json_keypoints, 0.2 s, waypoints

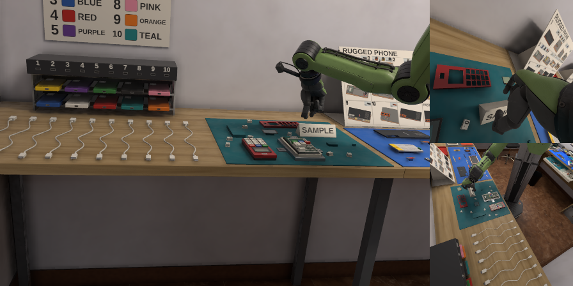R 421 -464 50, -10 7 -99, -9 -99 -7, 26, tips 16 18 108, 16 76 109, 6 44 71, -10 40 63. Base. Camera 168 797 355, 39 -87 -31, -90 -43 7
{"arm": {"points": [432.8, -472.8, 169.0, 423.3, -440.9, 51.4, 419.2, -487.0, 48.4], "thumb": [15.7, 18.5, 107.5], "index": [15.9, 76.0, 109.2], "middle": [6.4, 43.7, 71.2], "ring": [-10.1, 40.2, 63.1]}, "base": [0.0, 0.0, 0.000]}

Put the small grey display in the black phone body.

{"arm": {"points": [428.2, -496.6, 168.8, 421.5, -467.2, 50.6, 410.7, -509.8, 48.8], "thumb": [16.7, 20.5, 106.5], "index": [16.9, 74.0, 106.2], "middle": [6.5, 43.7, 68.2], "ring": [-10.1, 40.2, 60.1]}, "base": [-0.2, 0.0, 0.000]}
